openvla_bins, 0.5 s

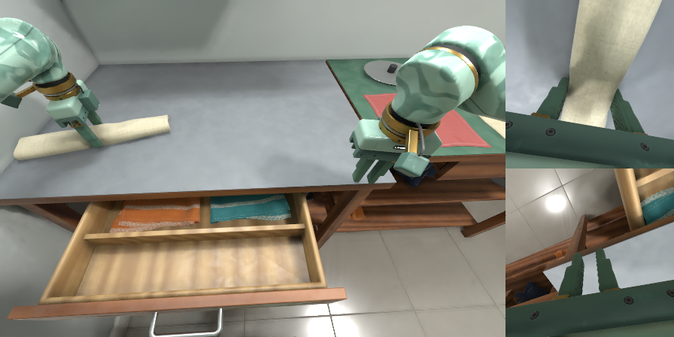R 227 15 402, 0 62 79, -99 -10 8, 18. L -406 -89 524, 0 62 79, -30 -75 59, 55. Base. Head -3 52. Camera 1157, 0 -62 -79

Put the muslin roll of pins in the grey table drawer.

128 128 128 128 128 128 43 130 124 120 128 128 128 97 128 128 128 128 128
